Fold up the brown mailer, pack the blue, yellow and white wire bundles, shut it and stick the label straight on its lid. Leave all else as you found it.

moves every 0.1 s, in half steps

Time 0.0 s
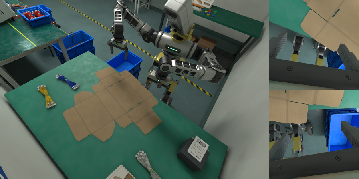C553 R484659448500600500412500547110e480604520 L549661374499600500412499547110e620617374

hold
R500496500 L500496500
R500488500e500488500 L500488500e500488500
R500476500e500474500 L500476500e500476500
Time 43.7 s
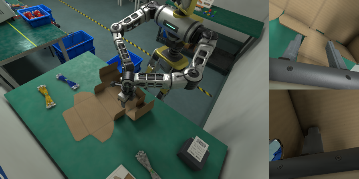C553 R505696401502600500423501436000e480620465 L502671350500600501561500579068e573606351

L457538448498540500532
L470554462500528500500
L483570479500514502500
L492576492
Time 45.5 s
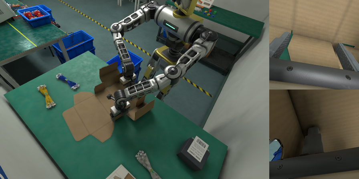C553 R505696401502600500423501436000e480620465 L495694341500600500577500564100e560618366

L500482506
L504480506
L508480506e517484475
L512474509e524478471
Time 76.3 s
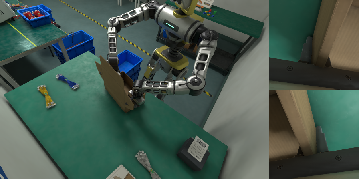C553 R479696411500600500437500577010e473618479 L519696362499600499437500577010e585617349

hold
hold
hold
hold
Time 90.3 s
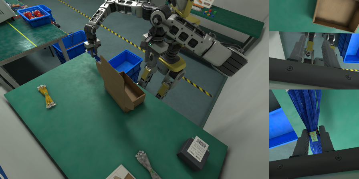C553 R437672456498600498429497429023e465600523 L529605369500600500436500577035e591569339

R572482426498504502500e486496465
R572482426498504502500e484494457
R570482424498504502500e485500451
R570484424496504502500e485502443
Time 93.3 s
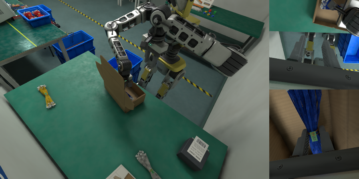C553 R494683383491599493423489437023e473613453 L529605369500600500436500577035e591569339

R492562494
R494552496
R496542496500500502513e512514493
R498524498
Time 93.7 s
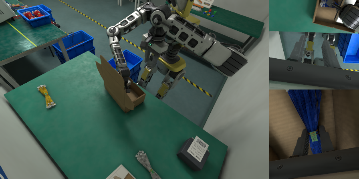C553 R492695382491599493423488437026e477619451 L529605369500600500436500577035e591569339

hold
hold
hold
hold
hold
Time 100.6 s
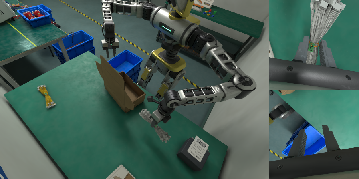C553 R471655439500600500406500466036e460598510 L542665320484598487576520562024e621597335

L455486596e454490490
Re500494498 L445486593e438494491
L441484591e432496492
L441488591
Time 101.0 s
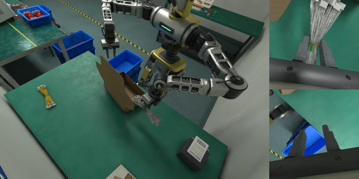C553 R471655439500600500406500466036e460597510 L531661341485598488576519562024e608595333

L443490589
L443492591
L447498593502500498500
L449506593506500494500e405506521
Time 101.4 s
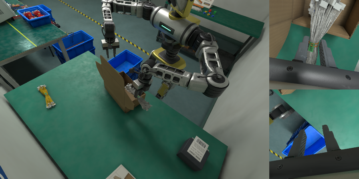C553 R471655439500600500406500466036e460598510 L518660362486598488577518562024e589596335

L451512596506500492500e402506529
L451516596506500492500e406510535
R500500500 L451516596506498492500e412514541
L453514594508498494500e417516548
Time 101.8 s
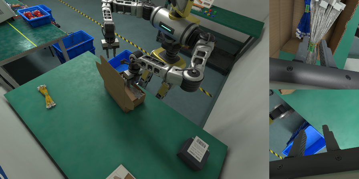C553 R471655439500600500406500466036e460597510 L507663383493600493577510563024e568598343

L471510563506500496500
L489504521
hold
hold
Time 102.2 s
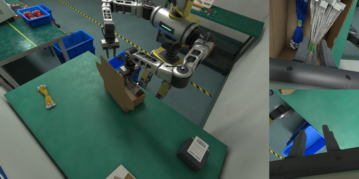C553 R471655438500600500406500466036e460597510 L503664391494600496577507563024e561600347

hold
hold
L498546498
L496590496
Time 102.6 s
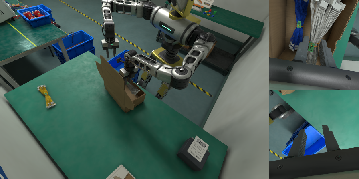C553 R471655439500600500406500466036e460597510 L503672391495600496577506563024e561602348

L496600496
L496590496
L496576496e493534514
L496558496498500500512
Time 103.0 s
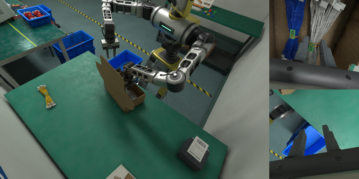C553 R471655439500600500406500466036e460597510 L502690390495600496577507563024e560613351

L498532498
hold
hold
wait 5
L500498500
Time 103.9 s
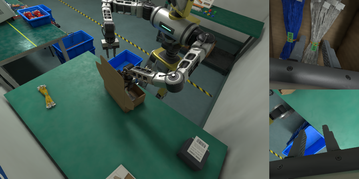C553 R471655439500600500406500466036e460597510 L502693390495600495577507563036e559614352

hold
hold
hold
R507462490 L502466500
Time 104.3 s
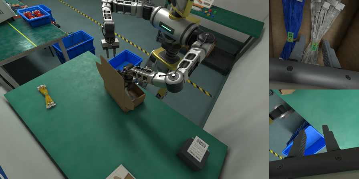C553 R471654438500600500406500467036e460597510 L502692390495600495577507563036e559614351

R515422481 L504432502
R519408479 L504420504
R517412481 L504422504
R515412479 L504422504
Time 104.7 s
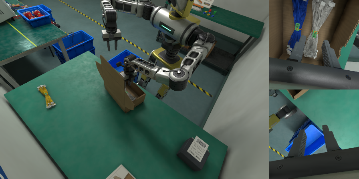C553 R475634434500600500406500466036e459591504 L503674390494600495577507563036e561606348

R517410479e500454464 L512428505e507460488
R517410479 L550452505502500498500e529466476
R517412479e508442466 L590476503504500496500
R517412479e515426473 L610488502504500494500
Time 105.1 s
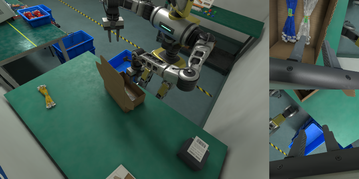C553 R479614429500600500406500466036e460580497 L517665391496600497577505563036e567600343

R517418481e519426477 L612490504504500494500
R511450489 L610490504504500494500
R502484496 L602490503504500494500
L564496503
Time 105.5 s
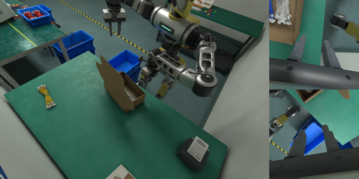C553 R481605427500600500406500466036e462570494 L539662392499600500577501563036e583599336

L522500501
hold
hold
hold
hold
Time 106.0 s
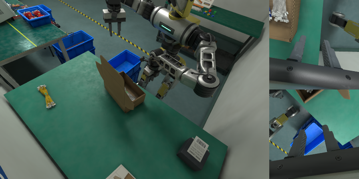C553 R481605427500600500406500466036e462570494 L540662392500600500577500563036e585599336

B504500503
B515500510
B529501521
B543501530
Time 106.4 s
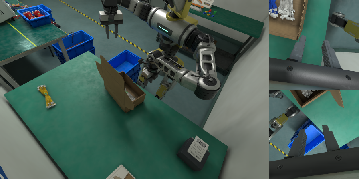C553 R476605417500600499407500462036e456570486 L537662385499600500574501567036e584599332

B552501537
B556502540
R500500498 B555502540
R502500498 B550502536
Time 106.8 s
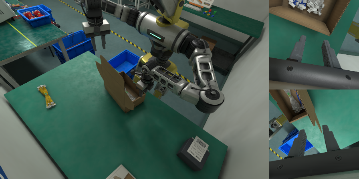C553 R463605388500600500413500451036e436570455 L528662363500600500566500575036e581599317

B540501529
B527501519
B512500509
R502498506 L502498504500500500500
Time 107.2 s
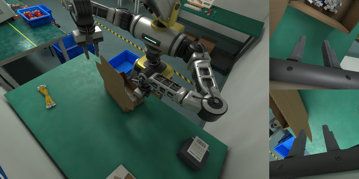C553 R459605375500600500415500447036e427570437 L525663354500600500562500579036e581599309

R502498506
hold
hold
hold
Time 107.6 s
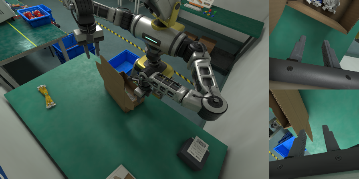C553 R460605376500600500415500447036e427570438 L525662355500600500562500578036e581599310

hold
R470524500496530496519 L526480469500494500500
R440548499490558493500 L551462437500490500500
R428556498488568493500 L560456427500488500500
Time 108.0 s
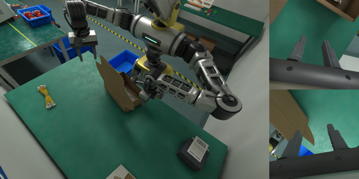C553 R451612376503600495404501473055e425574443 L532657346500600500558500581036e592596310

R430556498488568491500 L558454429500488500500
R428556498490568491500 L558454429500488498500
R428556498490568491500e494528544 L556460433500490498500
R428554496488568493500e496524540 L534476460500494500500
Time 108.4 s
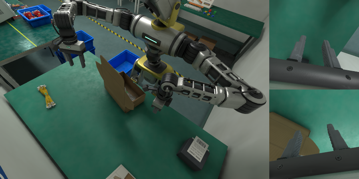C553 R435624375504599485404508525055e423582453 L545648331500600500551500586036e614592315

R428554496488568493500e498522536 L511492487
R426556498490568491500
R426554498490568491500
R428554498488568493500
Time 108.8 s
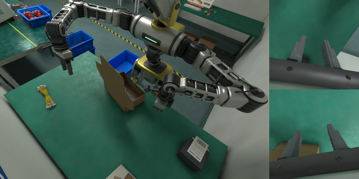C553 R419636375500597476430517569055e423587459 L545647330500600500551500586036e616592316

R428556500488568493500
R426554500488568493500
R426554498490568493500
R426554500490568491500
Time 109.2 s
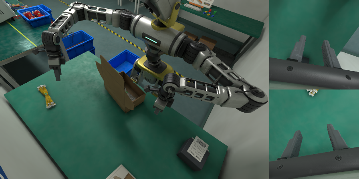C553 R402649375491595471476526593055e422592462 L545647330500600500551500586036e616592316

R426554500488568493500e496514492
R426554500488568493500e499512486
R426554500488568493500e497516476
R426556502490568493500
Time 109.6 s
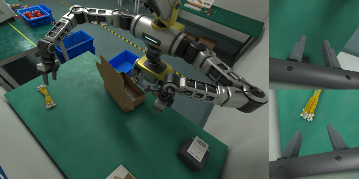C553 R386661375481594470527534590055e422596458 L545647330500600500551500586036e616592316

R426554502490568493500
R426554502488570491500
R432550500488564493500
R460530500494538498500
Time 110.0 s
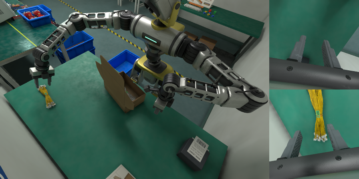C553 R370673376473593475567537564055e422602450 L545647330500600500551500586036e616592316

R488508499498512500500
hold
R500500500500500500500
R500500498
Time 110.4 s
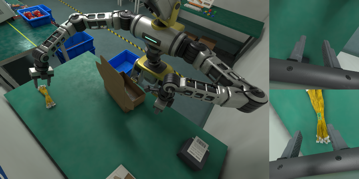C553 R370673376472593475569537562055e422603448 L545647330500600500551500586036e616592316

hold
hold
R502498500 L500500502
hold
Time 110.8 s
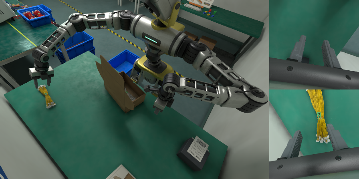C553 R370673376472593475569537562055e422602448 L545647331500600500551500586036e616592316

hold
hold
R500536494500498500491
R501570488e506528468
R499576486500498500500
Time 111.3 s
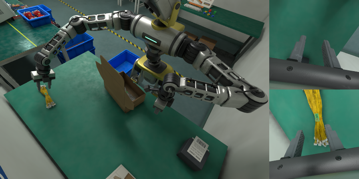C553 R370681375473593475568537563046e423606445 L545647331500600500551500586036e616592316

R497564488 L500500500
R496554492
R496544494500498500488
R498528496
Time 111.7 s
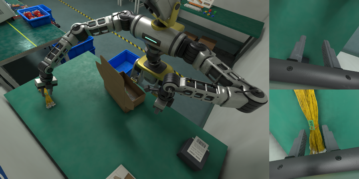C553 R369693373473593475568537564034e426613438 L545647331500600500551500586036e616592316

R498512498500500500496
R498502500
R500502500500500500497
R500504500
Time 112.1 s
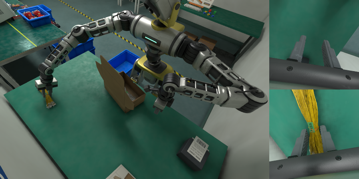C553 R369695372473593474568537563027e426614437 L545647331500600500551500586036e616592316

R502504500500500500473
R502504500
hold
hold
R508464506
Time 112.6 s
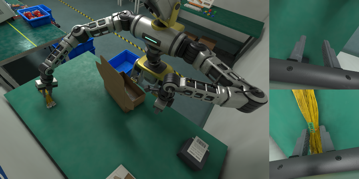C553 R369695372473593474568538563025e426614437 L545647331500600500551500586036e616592316

R513424513
R511402515e481442553
R513410511500498500500e488450543
R510448505e495472524
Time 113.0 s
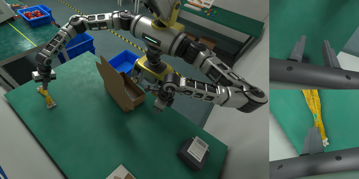C553 R372676375472593474567538564000e423603448 L545647331500600500551500586036e616592316

Re498492504
R500502500
hold
hold
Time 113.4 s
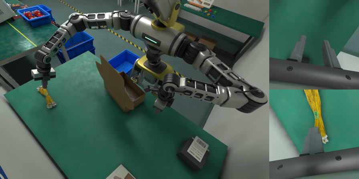C553 R373675375473593474567537564000e422602449 L545647331500600500551500586036e616592316

R496494504500508500540
R492488508500516500540
R494490506500512500540
R498496504500504500522
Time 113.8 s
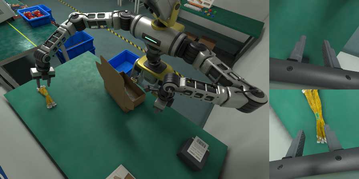C553 R371673376471593476572537559041e422601449 L545647331500600500551500586036e616592316

hold
hold
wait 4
R498502500
hold
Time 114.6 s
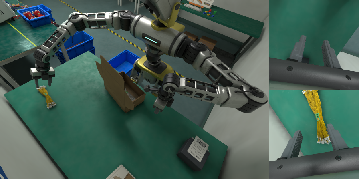C553 R371673376471593476572537559055e422602449 L545647331500600500551500586036e616592316

hold
hold
R494536496500494500492
R490570491500490500500
R489576489500492500500
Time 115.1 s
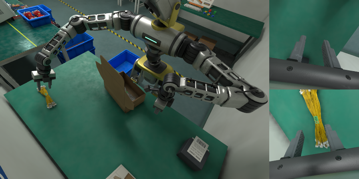C553 R370681375472593475569537562047e423606445 L545647331500600500551500586036e616592316

R491564489500494500500
R492552492498496500500
R494542494498498500488
R496526498
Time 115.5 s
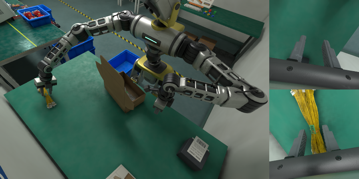C553 R368693374473593474568537564035e426614439 L545647331500600500551500586036e616592316

R498512498500500500496
hold
R500502500500500500497
R500502500
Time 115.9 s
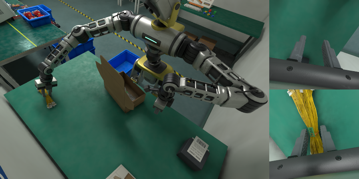C553 R368695373473593474568537564028e426615437 L545647331500600500551500586036e616592316

R500502500500500500473
R500502500
hold
hold
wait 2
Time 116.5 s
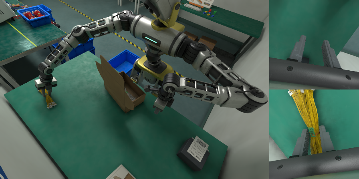C553 R368695373473593474568537563024e426615437 L545647331500600500551500586036e616592316

R506462506
R511422511e479442551
R513402515
R517406513502496500500
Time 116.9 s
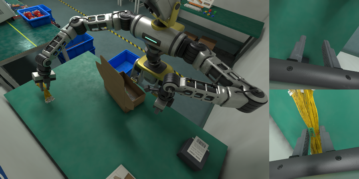C553 R370679376473593474567538564024e423606446 L545647331500600500551500586036e616592316

R528416503504470502500
R540426496506442504500
R548432495508430504500
R548432495508428504500
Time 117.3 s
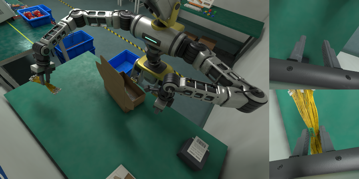C553 R380662375482593469533536588024e422599455 L545647331500600500551500586036e616592316

R548432495506428504500e499472520
R548432495506430504500
R548432497508430506500
R548432497508428506500
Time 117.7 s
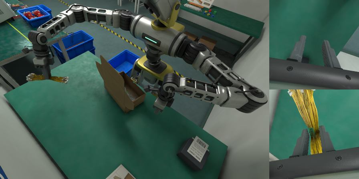C553 R390647374496595468480531593024e422594458 L545647331500600500551500586036e616592316

R548432497508428504500
R548432499508428504500
R548434499508430506500
R548434499508430506500e501470478
